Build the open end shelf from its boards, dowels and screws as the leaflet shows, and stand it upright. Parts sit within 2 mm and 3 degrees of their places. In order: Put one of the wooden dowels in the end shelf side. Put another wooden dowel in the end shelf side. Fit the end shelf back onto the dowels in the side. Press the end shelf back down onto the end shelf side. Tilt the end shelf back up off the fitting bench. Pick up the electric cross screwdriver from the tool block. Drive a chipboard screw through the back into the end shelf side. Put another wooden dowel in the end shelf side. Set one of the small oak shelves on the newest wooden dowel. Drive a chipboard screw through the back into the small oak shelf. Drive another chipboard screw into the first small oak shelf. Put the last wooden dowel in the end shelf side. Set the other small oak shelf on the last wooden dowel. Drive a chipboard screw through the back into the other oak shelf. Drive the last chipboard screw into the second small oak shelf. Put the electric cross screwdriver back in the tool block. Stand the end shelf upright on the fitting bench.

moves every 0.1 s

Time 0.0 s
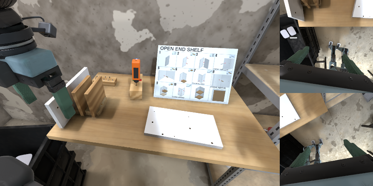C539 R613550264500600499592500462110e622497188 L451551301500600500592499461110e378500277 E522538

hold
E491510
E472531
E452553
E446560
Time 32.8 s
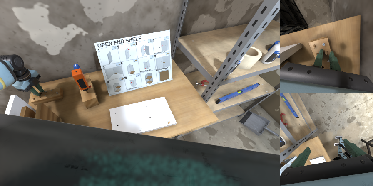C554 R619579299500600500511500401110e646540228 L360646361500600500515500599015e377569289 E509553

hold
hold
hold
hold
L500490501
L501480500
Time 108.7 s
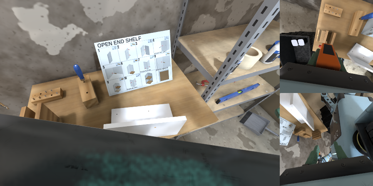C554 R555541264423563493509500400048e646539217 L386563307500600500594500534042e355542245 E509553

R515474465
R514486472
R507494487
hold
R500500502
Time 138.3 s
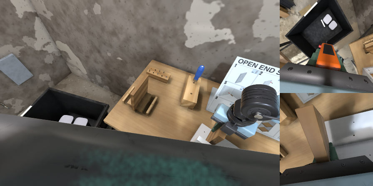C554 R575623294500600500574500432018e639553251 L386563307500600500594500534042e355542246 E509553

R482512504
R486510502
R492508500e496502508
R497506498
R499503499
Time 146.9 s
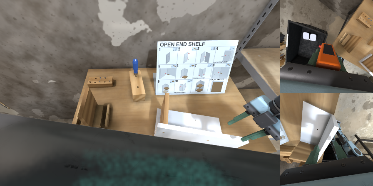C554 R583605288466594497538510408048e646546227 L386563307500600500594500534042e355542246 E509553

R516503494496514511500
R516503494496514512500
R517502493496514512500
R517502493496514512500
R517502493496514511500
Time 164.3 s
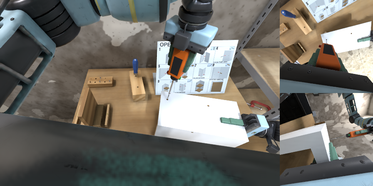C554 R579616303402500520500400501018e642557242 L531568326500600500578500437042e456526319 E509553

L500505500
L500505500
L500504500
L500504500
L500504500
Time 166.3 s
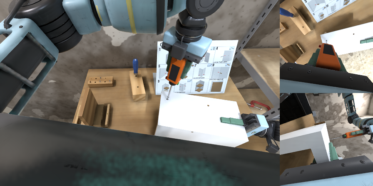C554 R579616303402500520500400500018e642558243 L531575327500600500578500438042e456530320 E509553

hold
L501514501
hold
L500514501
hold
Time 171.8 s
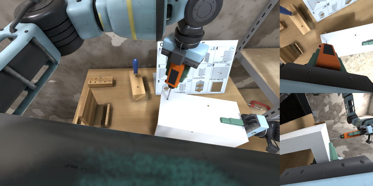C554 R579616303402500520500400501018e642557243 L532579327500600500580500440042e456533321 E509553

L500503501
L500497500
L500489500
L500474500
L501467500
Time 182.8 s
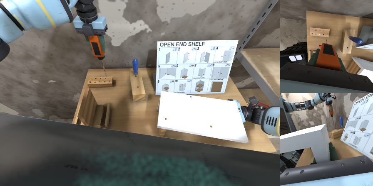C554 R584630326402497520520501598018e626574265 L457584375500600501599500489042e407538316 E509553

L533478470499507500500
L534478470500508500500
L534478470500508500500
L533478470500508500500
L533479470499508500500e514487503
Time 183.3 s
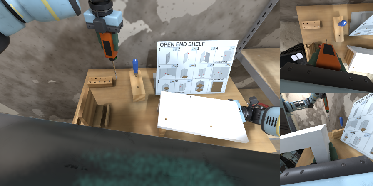C554 R584630326402497520520501598018e626574265 L475573358500600501597500475042e411534318 E509553

L533478470499508500500e516486504
L534478470500508500500e518485503
L534481470500508500500e519479501
L534483470500507500500e521478500
L535489469500507500500e523486502
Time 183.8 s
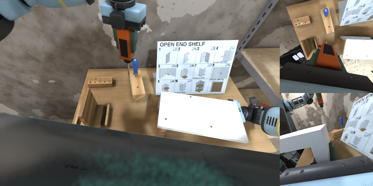C554 R584630326402497520520501598018e626574265 L493563342500600501592501461042e421524319 E509553

L536493468500508499500e525492503
L536495468500508499500e527494502
L536497467500508500500e530494501
L537499467499508500500e532495501
L537500467499508500500e533496500
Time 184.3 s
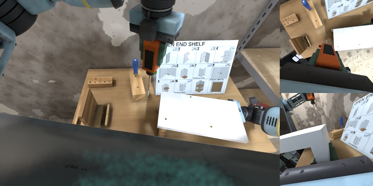C554 R584629326402497520520501598018e626574265 L512561323500600500585500448042e437520320 E509553

L536499467500507500500e534496498
L536498467500508499500e536495495
L534499469500507499500e534496494
L522500481500504500500e522497496
hold
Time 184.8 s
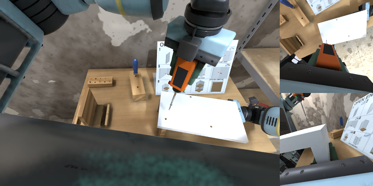C554 R584629326402497520520501598018e626574265 L529561308500600501578500438042e454518317 E509553

hold
L498498501
hold
hold
L497504495
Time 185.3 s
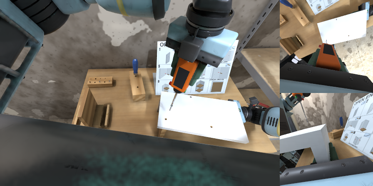C554 R584629326402497520520501598018e626574264 L529560307500600500578500438042e454518317 E509553

L493509489
L493510489
L495509492
L498508496
L500507498
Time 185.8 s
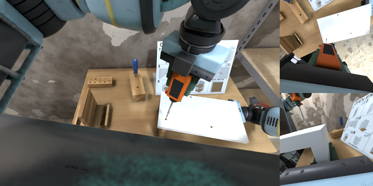C554 R584629326402497520520501598018e626574264 L526566303500600500578500438042e452520318 E509553

L500504500
hold
hold
hold
L500501500
L501503501
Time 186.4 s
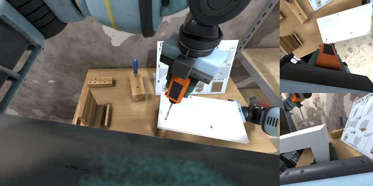C554 R584629326402497520520501598018e626574264 L526567303500600500578500438042e452521319 E509553

L501504501
L500504500
L500504500
L500504500
L500504500
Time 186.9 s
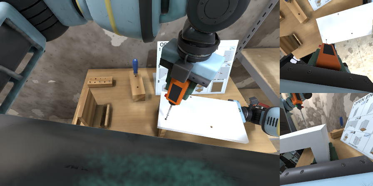C554 R584629326402497520520501598018e626574264 L527570303500600500578500438042e452523319 E509553

L500504500
L500504501
L500504501
L500505501
L500505500
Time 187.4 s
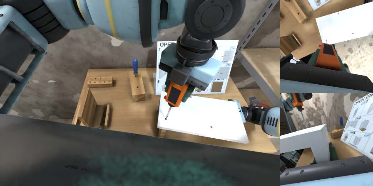C554 R584629326402497520520501598018e626574264 L527573303500600500578500438042e452524319 E509553

L500504500
L500504500
L500504500
L500505500
hold
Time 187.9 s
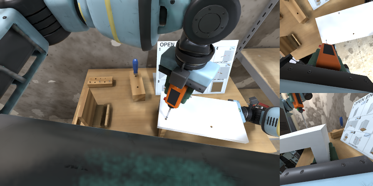C554 R584629326402497520520501598018e626574265 L527574303500600500578500438042e452525320 E509553

hold
L500505500500501500500
L500507500
L500510500
L500512500
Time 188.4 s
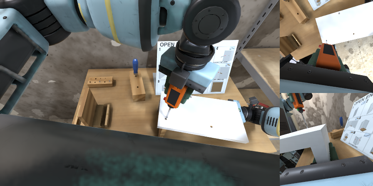C554 R584629326402497520520501598018e626574265 L527575303500600501578501438042e452525320 E509553

hold
L500513501
L501513501
hold
L500513500
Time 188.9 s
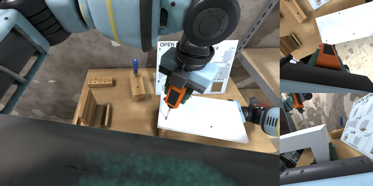C554 R584629326402497520520501598018e626574265 L527575303499600501578501438042e453526320 E509553

L500513500
hold
L501513501
hold
hold
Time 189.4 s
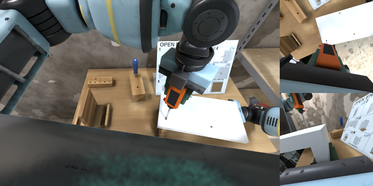C554 R584629326402497520520501598018e626574265 L527576303499600501578501438042e453526320 E509553

L500513500
L500513500
hold
L501513501
L501513501
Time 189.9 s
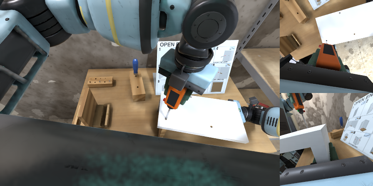C554 R584629326402497520520501598018e626574265 L527576303499600501579501438042e453526320 E509553

hold
L500514500
hold
hold
hold
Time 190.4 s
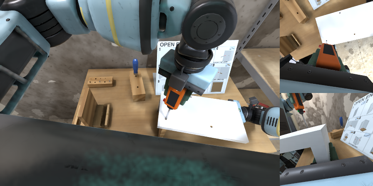C554 R584629326402497520520501598018e626574265 L527576303499600501579501438042e452526320 E509553

L501514501
hold
hold
hold
L500514500
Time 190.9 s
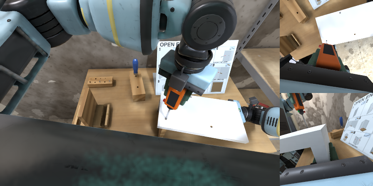C554 R584629326402497520520501598018e626574265 L527577303499600501579501438042e453527320 E509553

hold
hold
L501514501
hold
hold
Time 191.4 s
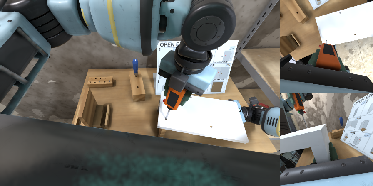C554 R584629326402497520520501598018e626574265 L527577303499600501579501438042e453527320 E509553

L500514500
hold
hold
L501514501
hold
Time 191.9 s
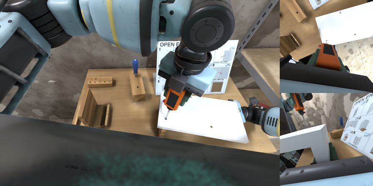C554 R584629326402497520520501598018e626574265 L527578303499600501579501439042e453527320 E509553

L500514500
L500514500
hold
L501514501
hold
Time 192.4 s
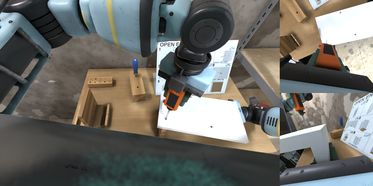C554 R584629326402497520520501598018e626574265 L527578303499600501579501439042e453527320 E509553

hold
hold
hold
hold
L500513500
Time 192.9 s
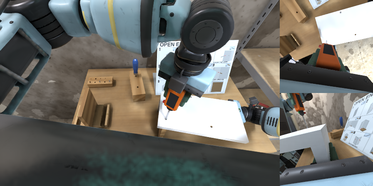C554 R584629326402497520520501598018e626574265 L527579303499600501579501439042e453528320 E509553

L500513500
L500514501
hold
L501514501
hold
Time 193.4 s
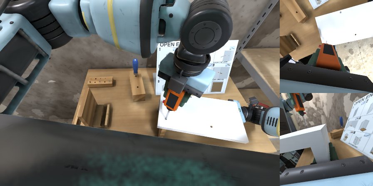C554 R584629326402497520520501598018e626574265 L527579303499600501579501439042e453528320 E509553

L500514500
L500514500
hold
hold
hold
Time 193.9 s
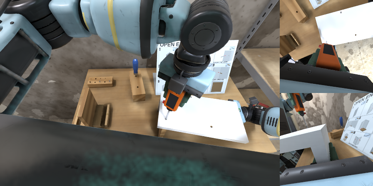C554 R584629326402497520520501598018e626574265 L527579303499600501580501440042e453528320 E509553

L501514501
hold
hold
L500515500
hold
hold
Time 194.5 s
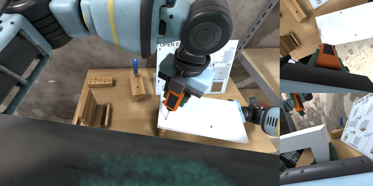C554 R584629326402497520520501598018e626574265 L527579303499600501580501440042e453528320 E509553

L500514501
hold
hold
L501508500
L501502500
L500496500
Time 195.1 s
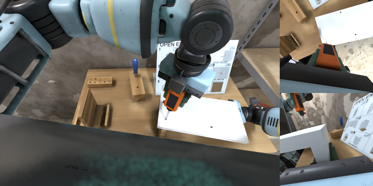C554 R584629325402497520520501598018e626574264 L527579303499600501578501438042e452528320 E509553

L500488500
L500474500
L500467500
L500477500
hold
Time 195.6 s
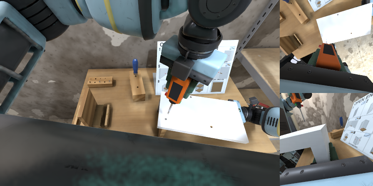C554 R584629326402497520520501598018e626574264 L527568303500600501578501437042e452522319 E509553

L500500501
hold
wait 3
L500501501
hold
hold
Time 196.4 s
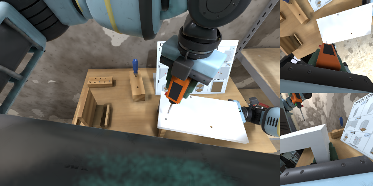C554 R584629326402497520520501598018e626574264 L527568303500600501578501437042e452523319 E509553

hold
R500497498502499500500 L477499501500495500500
R500490497503499500500 L455498502500490500500e454498503
R499482497507499500500 L444497502500489499500e444497501
R499476497512499500500 L443497500500489500500e444498497
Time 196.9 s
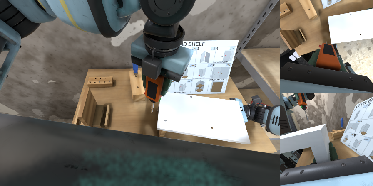C554 R583625325402499519519494598018e629570262 L509567304501600501585500448042e437522320 E509553

R500476495515500501500 L445499501499488501500e445503495
R501474495518501501500 L446498501499488501500e444502490
R500474495519501501500 L445498502500488500500
R498476494519500501500 L444498501500488500500
R498478493519500501500 L444498501500489501500
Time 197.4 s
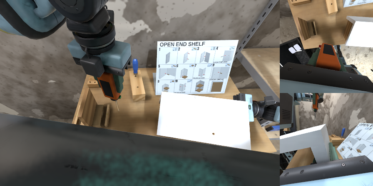C554 R583614322402500517516461590018e635563256 L479567305501600501595500468042e407524314 E509553

R499480492518501501500 L444499501499489501500
R499482491518501501500 L445498501499488500500
R498484490518501501500 L445498501500488500500
R498487489518501502500 L444498501500489501500
R498489489518500502500 L444498500500489501500
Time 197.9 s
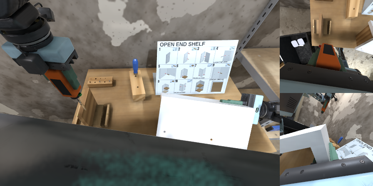C554 R582607317402500518513430571018e640559248 L450566306500600501599500488042e379530296 E509553

R498491489517500501500 L444498501500488501500
R497492488517500501500 L444498501500488501500
R497495488517501502500 L445498501499488500500
R497497487517500502500e502498493 L445498500499489500500
R498499487517500502500e502499494 L444498500500489501500
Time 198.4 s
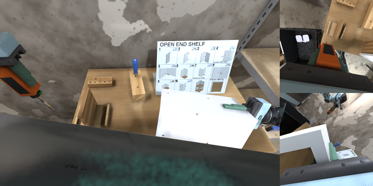C554 R581606310402502518506410543018e642558241 L421565307500600500600500509042e361537270 E509553

R497501487517499502500e501502494 L444497501500488501500
R497504486517499503500e500506494 L445497501500488500500
R497505486517499502500e500505494 L445497501500488500500
R497506487518500502500e500506494 L445498500500489501500
R496506486518500503500 L448499500500490501500
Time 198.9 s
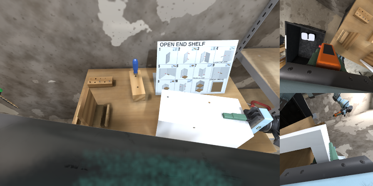C554 R579611304402503518498400509018e643558237 L392564307500600500595500530042e355541249 E509553

R497502487518499503500 L467499500500493501500
R497498487516499504500
R498496492510499505500 L499499500
L500499500500500500500
hold
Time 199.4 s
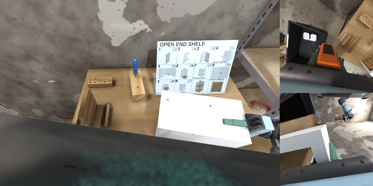C554 R579612300402503517496400491018e643559234 L386564307499600500594500534042e355542245 E509553

hold
hold
hold
L500498499
hold
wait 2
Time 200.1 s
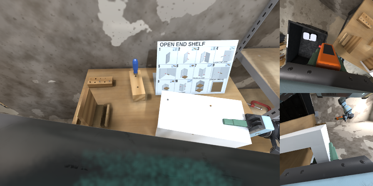C554 R579612300402503518496400491018e643559234 L386564307500600500594500534042e355542245 E509553

R498493494509500504500
R497491490517500502500
R498492488520500502500
R498494489520500502500
R498496489519500502500
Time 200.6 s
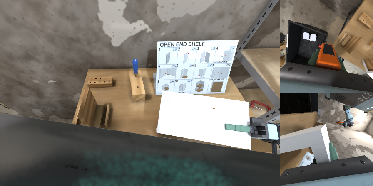C554 R578611295402503518490408463018e644558229 L386564307500600500594500534042e355542245 E509553

R497497490519500502500
R498499491520500502500
R497501491520499502500
R498503492520499502500
R498505492520500503500
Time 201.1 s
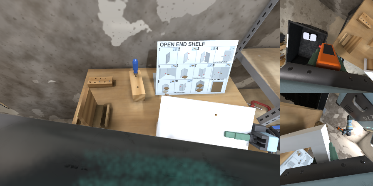C554 R577614290402504518485427434018e645558226 L386564307500600500594500534042e355542245 E509553

R498508493520500503500
R498509494520500502500
R498511495520500501500
R499513496520500501500e498506507
R499515496520500501500e497509508
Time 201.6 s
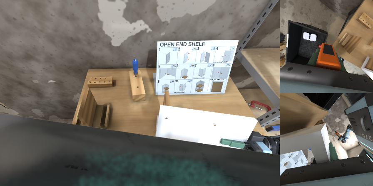C554 R576622288402503519482455413018e644562228 L386564307500600500594500534042e355542245 E509553

R499516498520500500500
R499518498519500500500
R499520499519500500500
R499523500519500500500
R499523501518501499500
